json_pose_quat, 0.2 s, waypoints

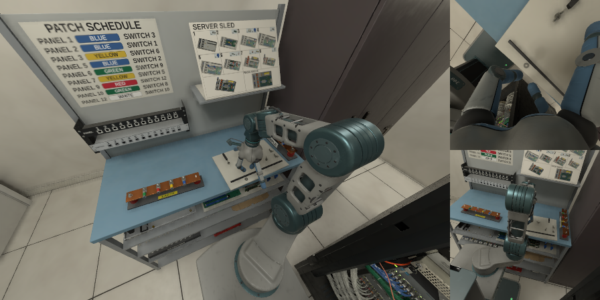R 402 -130 108, 0 1 -100, 9 -100 -1, 21, tips 0 -19 157, 124 0 138, 0 21 158, -124 0 139. Base. Camera 16 133 675, 67 -25 -70, -35 -94 0
{"arm": {"position": [0.402, -0.130, 0.108], "rotation": [0.003, -0.999, -0.043, 0.000], "gripper": 0.021, "thumb": [0.000, -0.019, 0.157], "index": [0.124, 0.000, 0.138], "middle": [0.000, 0.021, 0.158], "ring": [-0.124, 0.000, 0.139]}, "base": [0.000, 0.000, 0.000]}

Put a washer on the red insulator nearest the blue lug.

{"arm": {"position": [0.402, -0.135, 0.100], "rotation": [-0.001, -0.999, -0.044, 0.000], "gripper": 0.001, "thumb": [0.000, -0.012, 0.155], "index": [0.123, 0.000, 0.139], "middle": [0.000, 0.012, 0.153], "ring": [-0.123, 0.000, 0.139]}, "base": [0.000, 0.000, 0.001]}
